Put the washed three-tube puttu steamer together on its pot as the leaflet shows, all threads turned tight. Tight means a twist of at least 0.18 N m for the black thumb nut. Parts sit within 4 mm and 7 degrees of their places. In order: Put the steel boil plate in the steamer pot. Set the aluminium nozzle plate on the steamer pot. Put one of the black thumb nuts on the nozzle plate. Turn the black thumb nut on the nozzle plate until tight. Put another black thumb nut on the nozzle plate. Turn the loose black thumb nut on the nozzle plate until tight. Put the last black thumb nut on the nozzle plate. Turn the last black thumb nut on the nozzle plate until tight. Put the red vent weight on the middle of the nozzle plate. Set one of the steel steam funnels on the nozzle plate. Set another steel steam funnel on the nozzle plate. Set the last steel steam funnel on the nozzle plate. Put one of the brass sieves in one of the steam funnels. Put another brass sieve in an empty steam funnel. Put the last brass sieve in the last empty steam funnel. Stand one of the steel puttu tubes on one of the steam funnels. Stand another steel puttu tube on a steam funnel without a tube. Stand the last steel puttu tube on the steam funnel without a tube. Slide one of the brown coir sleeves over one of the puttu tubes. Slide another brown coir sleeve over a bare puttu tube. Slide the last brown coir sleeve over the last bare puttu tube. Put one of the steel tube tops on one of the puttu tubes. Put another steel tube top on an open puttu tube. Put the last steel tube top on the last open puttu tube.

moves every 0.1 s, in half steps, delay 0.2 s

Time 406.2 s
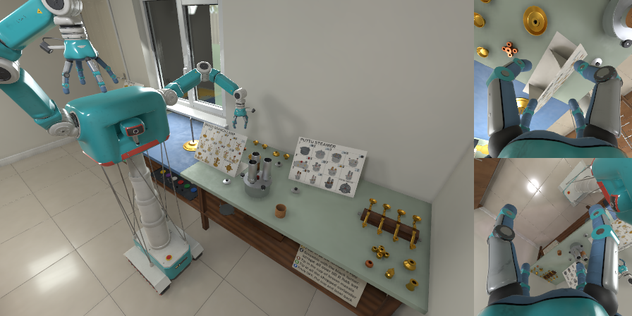C533 R391543428500600501562499579126t500427623i572500623m500572623r428500623e329526427 L509659604500600500567500425084t500549623i549500623m500451623r451500623e451576632

L459520614500464500500
L457524613500464500500
L459530610500468500500
L463534603500470500500
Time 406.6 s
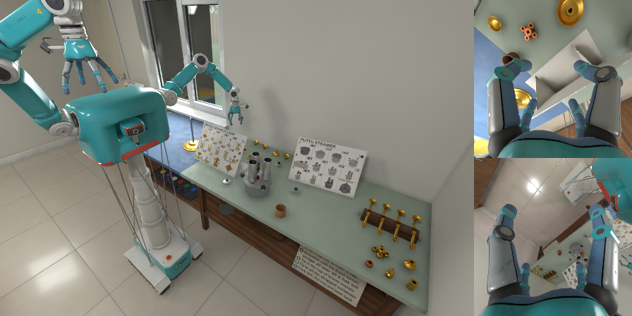C533 R392544428500600501562499579126t500427623i572500623m500572623r428500623e329526427 L500663629500600500585500447084t500549623i549500623m500451623r451500623e445563630

L466540593500474500500
L468544585502478501500
L470548577501480503500
L471552571500482500500
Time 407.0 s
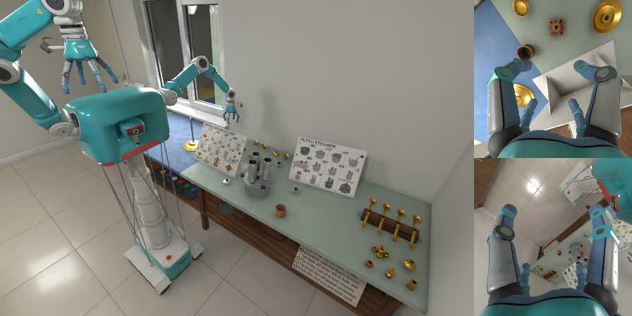C533 R392543428500600501562499579126t500427623i572500623m500572623r428500623e329526427 L493672651500600500594500467084t500549623i549500623m500451623r451500623e445566632

L475558564500486500500
L478564558500488500500
L481570549500490500500
L483574541502494501500
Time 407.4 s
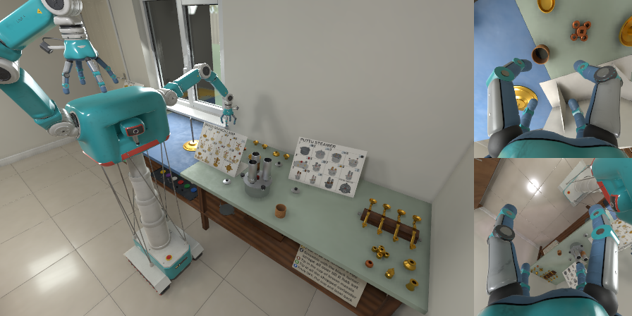C533 R392543428500600501562499579126t500427623i572500623m500572623r428500623e329526427 L487685666500600499598500479084t500549623i549500623m500451623r451500623e447576636

L487578532502496501500
L489580524501498498500
L491574516
L495562509
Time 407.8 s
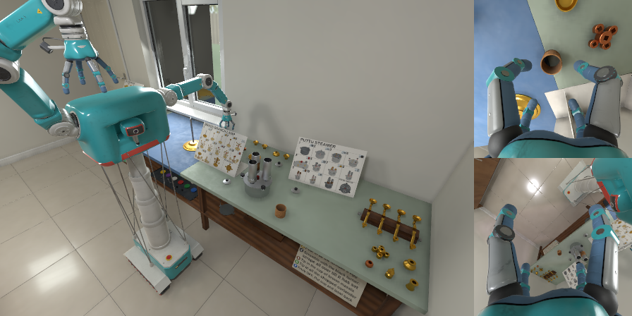C533 R392543428500600501562499579126t500427623i572500623m500572623r428500623e329526427 L484702674499600499599501484084t500549623i549500623m500451623r451500623e449593639

L498544504
L499526502
L499512502
hold
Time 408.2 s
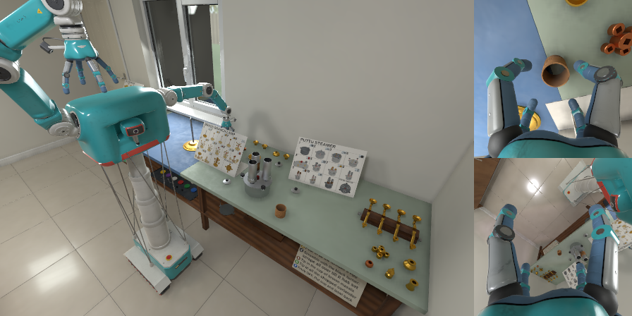C533 R392543428500600501562499579126t500427623i572500623m500572623r428500623e329526427 L483714676500600500599500483084t500549623i549500623m500451623r451500623e448608639

hold
L500498500
hold
hold
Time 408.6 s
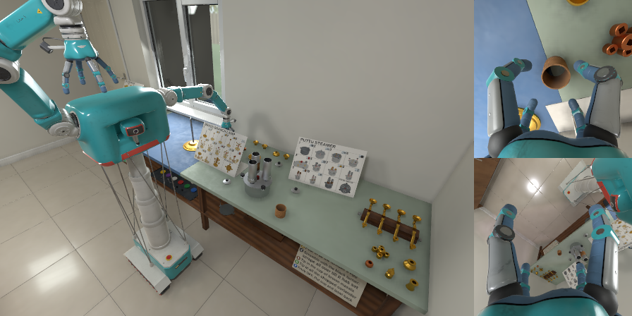C533 R392543428500600501562499579126t500427623i572500623m500572623r428500623e329526427 L483715676500600500599500483084t500549623i549500623m500451623r451500623e448610639

L501506498t500495500i495500500m500505500r505500500
L500518496
L500528496t500494500i495500500m500505500r505500500
L501534498500498500500t500497500i496500500m500504500r504500500
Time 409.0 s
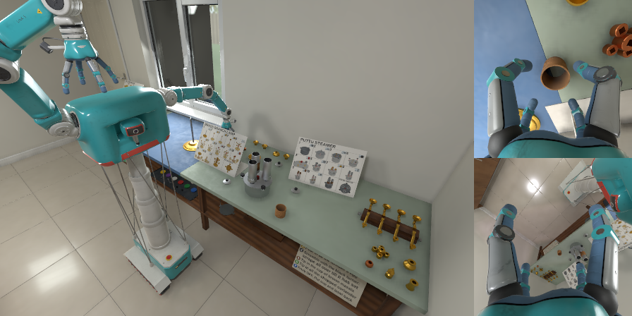C533 R391543428500600501562499579126t500427623i572500623m500572623r428500623e329526427 L483717675500600500599500483080t500546623i547500623m500453623r453500623e448611639

L498534499t500488499i482500498m500517498r517500498
L498528499t500497500i494500500m500506500r506500500
L500520500t500501501i501500501m500498501r498500501
L499518502t500505501i507500501
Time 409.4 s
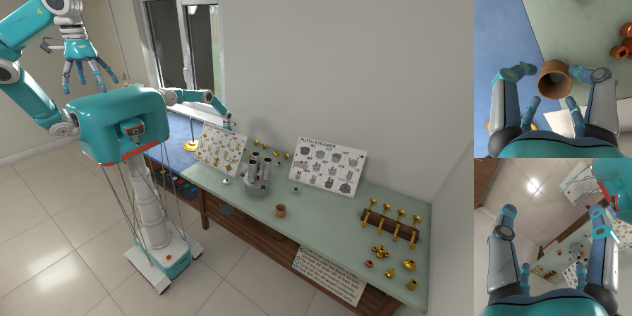C533 R392543428500600501562499579126t500427623i572500623m500572623r428500623e329526427 L483724675500600500599500484060t500537622i536500622m500464622r463500622e448619638

L499518502m500494500r494500501
Lm500498500r498500500
hold
Lr501500500
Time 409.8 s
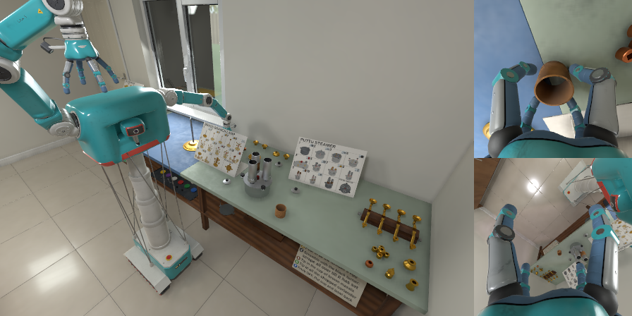C533 R392543428500600501562499579126t500427623i572500623m500572623r428500623e329526427 L483728675500600499599500484069t500541623i541500623m500458623r458500623e447625636

hold
hold
hold
L498498499t500496500i496500500m500504500r504500500
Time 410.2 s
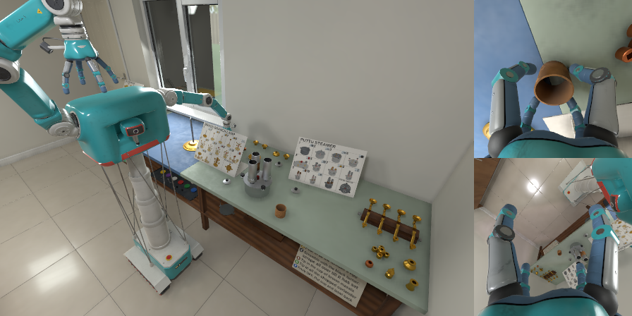C533 R392543428500600501562499579126t500427623i572500623m500572623r428500623e329526427 L483728675500600500599500484070t500541623i541500623m500458623r458500623e447625636

Lt500495500i495500500m500505500r505500500
Lt500495500i495500500m500505500r505500500
Lt500495500i495500500m500505500r505500500
Lt500495500i495500500m500505500r505500500
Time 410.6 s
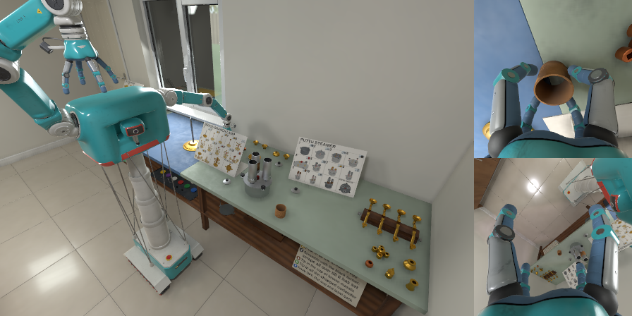C533 R392543428500600501562499579126t500427623i572500623m500572623r428500623e329526427 L483728675500600500599500484063t500538623i538500623m500461623r461500623e447625636

Lt500495500i495500500m500506500r506500500
Lt500499500i499500500m500501500r501500500
L500496500t500489496i484500495m500517495r517500495
L503494504t500478491i469500486m500531486r531500486
L503492506t500471486i460500478m500541478r540500478
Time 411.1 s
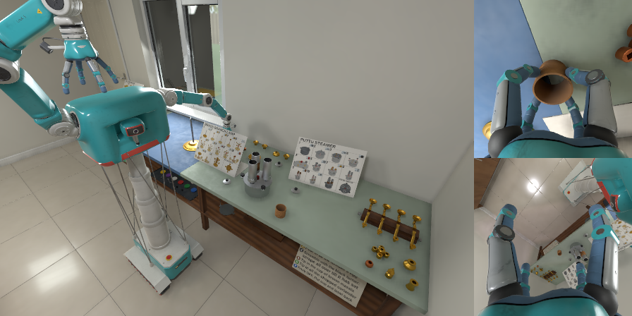C533 R392543428500600501562499579126t500427623i572500623m500572623r428500623e329526427 L483728675500600500599500484057t500534624i535500624m500464624r464500624e447625636

L503492504i461500479r539500479
L502492501i462500480m500539480
L500484500
L500476500
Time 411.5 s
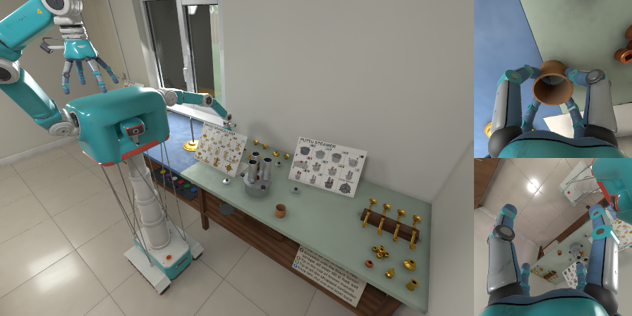C533 R392543428500600501562499579126t500427623i572500623m500572623r428500623e329526427 L484727676500600500599500484052t500532622i533500622m500466623r467500623e447625636

L499472502
L498472499
L500470500
L504466497
